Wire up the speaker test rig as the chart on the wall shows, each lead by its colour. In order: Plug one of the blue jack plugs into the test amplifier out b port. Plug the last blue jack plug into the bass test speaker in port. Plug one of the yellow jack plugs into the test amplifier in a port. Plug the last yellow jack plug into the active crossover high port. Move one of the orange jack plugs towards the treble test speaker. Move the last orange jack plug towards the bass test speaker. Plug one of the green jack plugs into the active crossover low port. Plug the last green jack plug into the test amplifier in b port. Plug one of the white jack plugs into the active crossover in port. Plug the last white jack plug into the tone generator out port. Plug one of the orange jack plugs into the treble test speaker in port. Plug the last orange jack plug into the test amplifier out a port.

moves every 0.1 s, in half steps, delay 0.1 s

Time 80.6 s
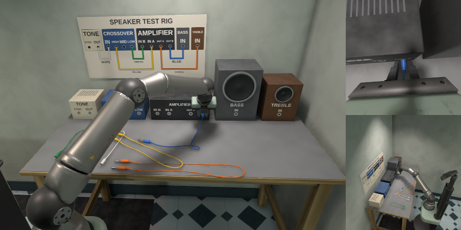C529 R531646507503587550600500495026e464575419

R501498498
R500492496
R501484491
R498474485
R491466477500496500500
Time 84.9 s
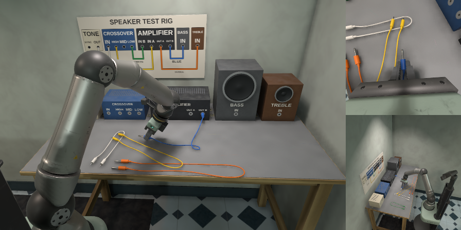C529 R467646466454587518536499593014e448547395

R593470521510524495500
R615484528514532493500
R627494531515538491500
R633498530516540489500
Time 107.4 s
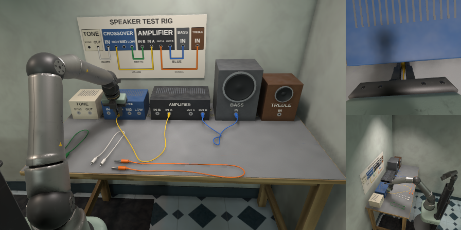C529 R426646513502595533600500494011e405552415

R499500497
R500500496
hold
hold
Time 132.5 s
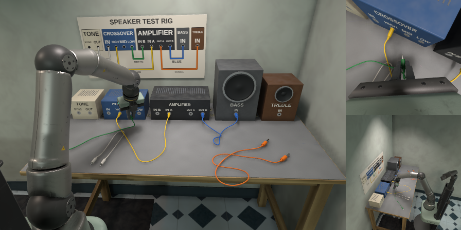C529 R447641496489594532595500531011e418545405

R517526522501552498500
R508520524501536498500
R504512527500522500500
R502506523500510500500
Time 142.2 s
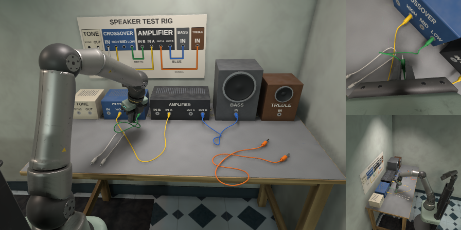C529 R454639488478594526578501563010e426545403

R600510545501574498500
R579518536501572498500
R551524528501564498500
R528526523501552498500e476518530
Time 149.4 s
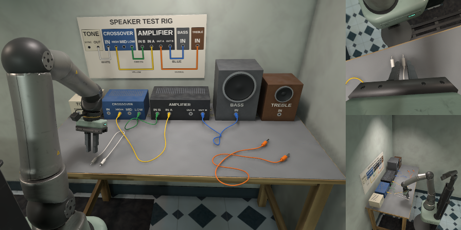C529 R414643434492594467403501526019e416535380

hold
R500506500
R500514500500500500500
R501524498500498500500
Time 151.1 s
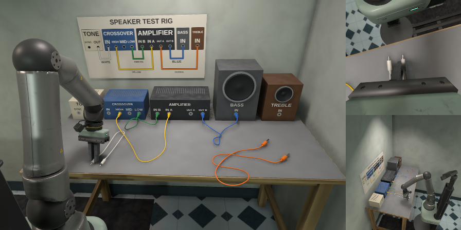C529 R415654434492594467403500524011e417537387

R500462504500502500500
R498448511500506500500
R496446521500520500500
R495452535500536500500
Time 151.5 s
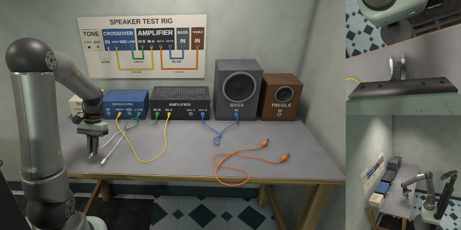C529 R414644436490594468405500531011e417536382

R493468552499552502500
R491484563499566502500
R489496569500576500500
R488498571501582498500
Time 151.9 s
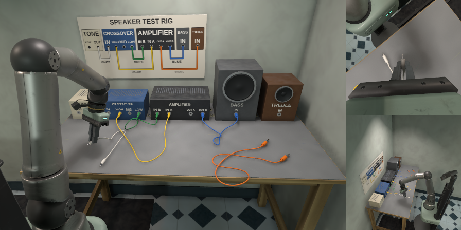C529 R412639449476594476430501572011e418537387

R489500573500582500500
R491500573502582501500
R493500574502582501500e490506515
R493500574500582500500e487504513
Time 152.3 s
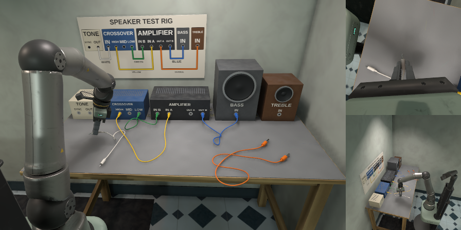C529 R410639465466594495486500599011e418539391

R495502575501582498500
R496500573501584498500
R496498573500584500500
R498500574500582500500
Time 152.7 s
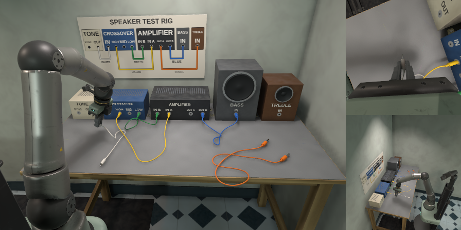C529 R409639482470594515548501588011e415540395

R500502571501582498500
R500502567501584498500
R501510555503582499500
R501518546503580499500
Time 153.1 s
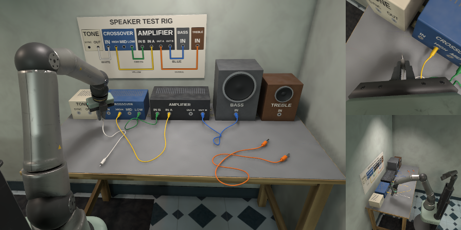C529 R409640496485594531590500543011e409542399

R503524533500572500500
R504526527500560500500
R505522525500542500500
R504514527500526500500e469520526
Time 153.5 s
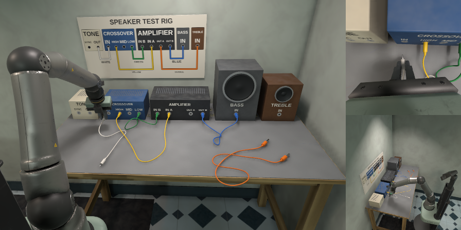C529 R410645503500594534600500499011e400546405

R504506524
R500502514
R502500508
hold
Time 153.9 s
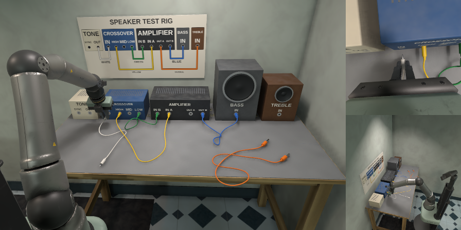C529 R410646507502594534600500494011e398549408

R500500500
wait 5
R498500499
hold
hold
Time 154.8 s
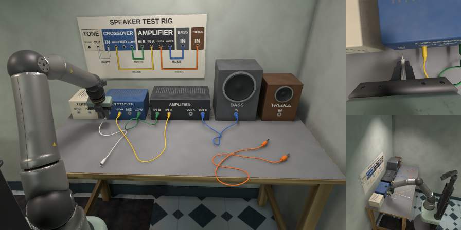C529 R410646507501594534600500494011e398549408

hold
R501498510
R501498517
R501500517
R501502513
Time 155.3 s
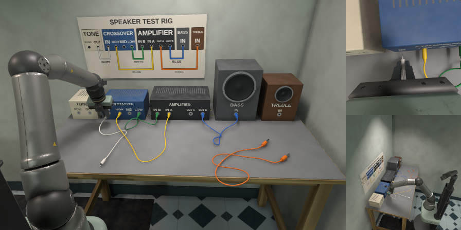C529 R410646509501594534600500494011e397550410

R500500514
R501500517
R500500519
R499500521
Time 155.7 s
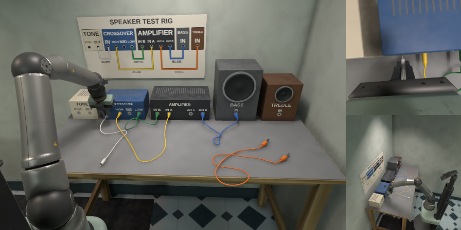C529 R411646512502594533600500494011e397552412

R499500521
R500500522503500499500
R500500519
hold
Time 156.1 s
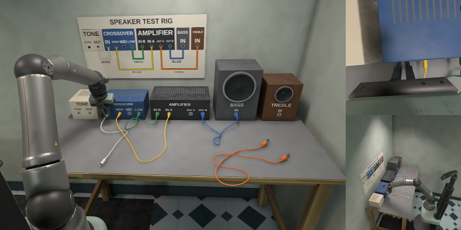C529 R411646514502595533600500494011e397553414

R498500506
R498500499
R497500498
hold
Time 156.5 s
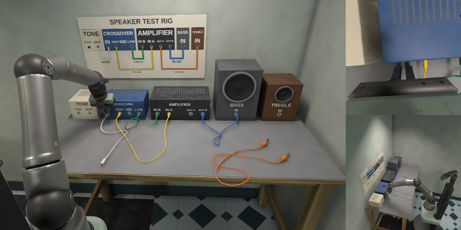C529 R411646514502594534600500494011e397552413

hold
R498500496500500500512
hold
hold
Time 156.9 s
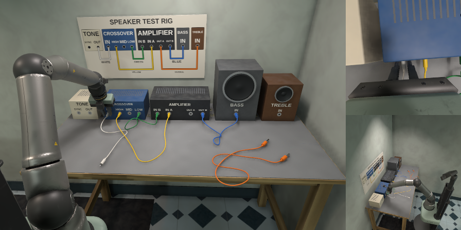C529 R410646514502594534600500494023e397552413

hold
R500496500
R499490497
R500478493
R500466486500498500500
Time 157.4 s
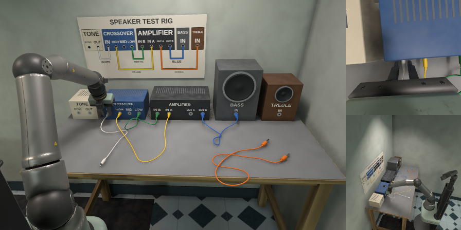C529 R410645513502594534600500494023e397551411

R500466478500490500500
R502474471500478500500
R503484462500462500500
R505492451499448502500
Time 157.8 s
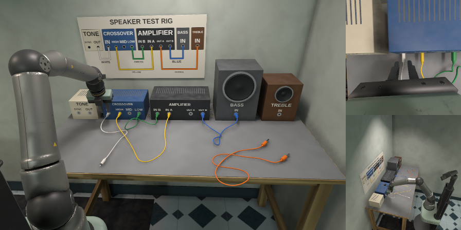C529 R410638508498594534600500506023e402546405

R506498442499436502500
R506502435500428500500
R506500431500424500500
R508500432500424500500
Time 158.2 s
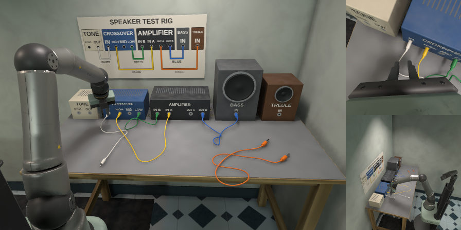C529 R412638495482594529585500553023e413541397

R509500430498424499500
R507500429498424499500
R509500427500422500497
R510500428499422502500
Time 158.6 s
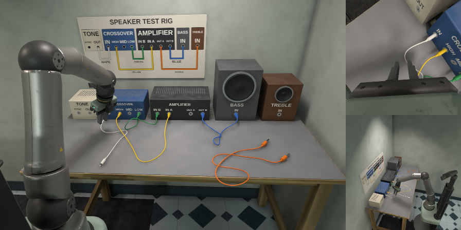C529 R414638479469594515542500591022e418539392

R513500428497424501500e504496490
R513504428498424499500
R513506428500424500500
R516508430500424500500
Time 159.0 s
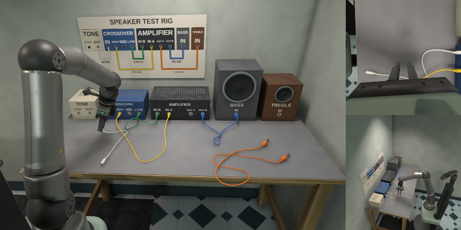C529 R416638463466594495484500599020e419538389

R515510429500424500500
R515512429500424500500
R516514430498424499500
R518512431498424499500
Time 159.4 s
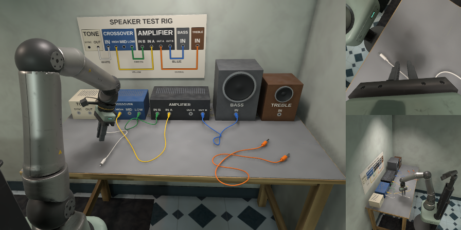C529 R420640447475594478433499574020e419537385

R516512437500432500500
R514510448500442500500
R510508462498456499500e508496479
R506504475498472499500e524498485
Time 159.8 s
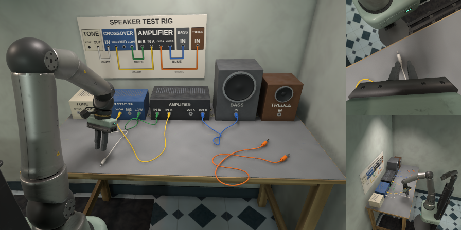C529 R423643434489594468406500534020e419535380

R507502485500486500500e524498489
R503500495500494500500e512500496
hold
hold
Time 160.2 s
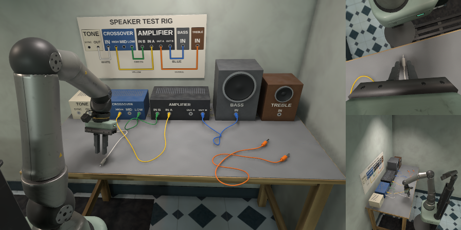C529 R424643432492594467403500524020e422535378

hold
R498506499
R500512500
R500524500500498500500
R500534500
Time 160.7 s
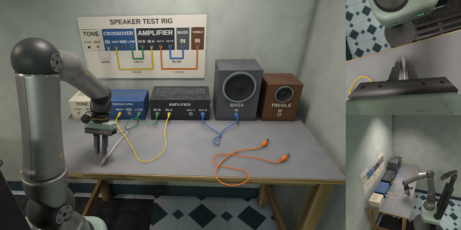C529 R424645432492594467403500524020e423536380

R500538500500498500500
R502536501
R500526500
R500516500
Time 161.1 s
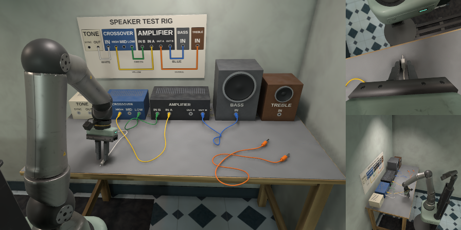C529 R424653432493594466403500523020e426537385

R500508500
R500502500500500500480
R500500500
R500500500
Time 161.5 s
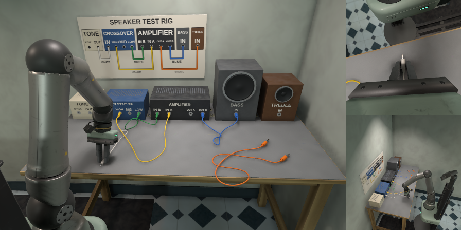C529 R424655432493594467403500523010e426537386

hold
R500498500
R500492500
R500482500
R499466502
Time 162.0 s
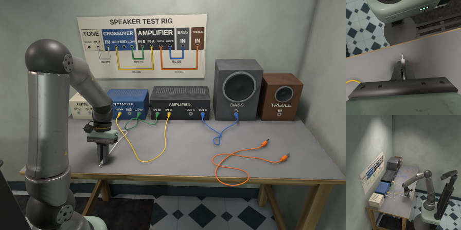C529 R424653432493594467403500523010e425537384

R496452507500504500500
R488448519500516500500
R480452532500528500500
R469464544499544502500
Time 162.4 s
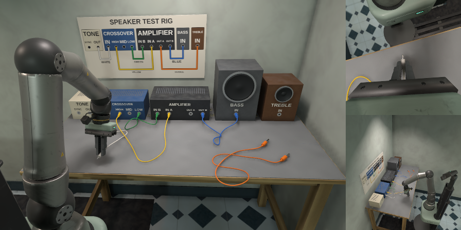C529 R422643435490594468405500531010e423536380

R462478556499558502500
R457492567500568500500
R455498571500574500500
R455500571502576501500
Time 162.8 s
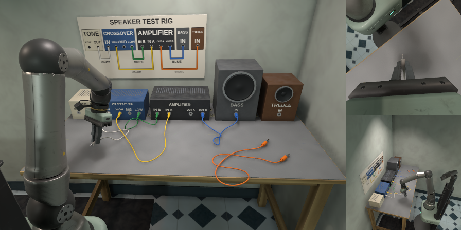C529 R414639448477594475428501570010e424537386

R457500572502578501500
R458500573500578500500
R458500573500578500500
R458502573501578498500
